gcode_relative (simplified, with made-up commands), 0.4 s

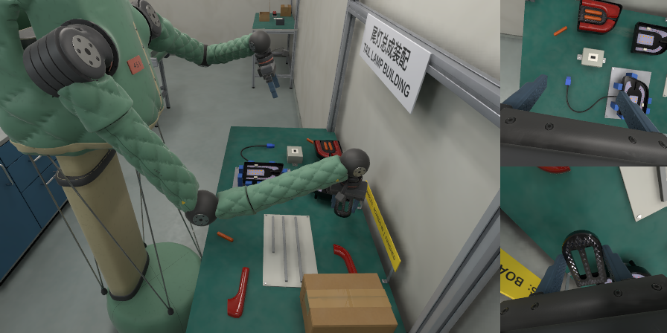R 831 -140 888, 5 13 -99, -95 31 -1, 58. L 595 337 1123, 36 -4 -93, -10 -99 0, 110. Base. Camera 537 -925 1616, -3 81 -58, 100 4 0

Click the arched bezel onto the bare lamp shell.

T1 G91 G1 X-58.8 Y46.8 Z35.8 A0.0 B0.1 C23.5 S47.8
T2 G91 G1 X-0.6 Y0.3 Z0.3
